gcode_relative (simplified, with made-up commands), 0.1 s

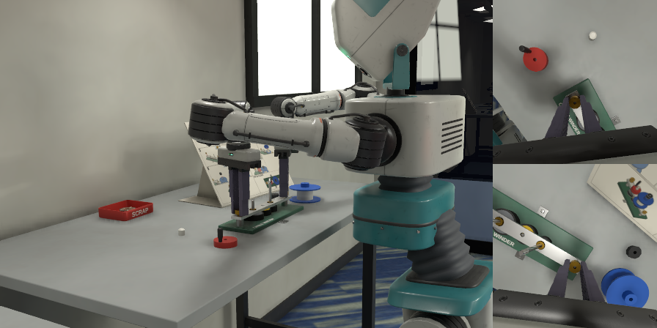R 456 -109 55, 0 0 -100, 46 -89 0, 24. L 433 149 55, 0 0 -100, 96 -27 0, 24. Base. Camera -409 1271 394, 58 -80 -15, -81 -59 -2

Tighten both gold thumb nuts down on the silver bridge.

T1 G91 G1 X0.3 Y-0.2 Z-0.1 A0.0 B0.0 C-10.9 S0.0
T2 G91 G1 X0.0 Y0.0 Z0.0 A0.0 B0.0 C-10.9 S0.0
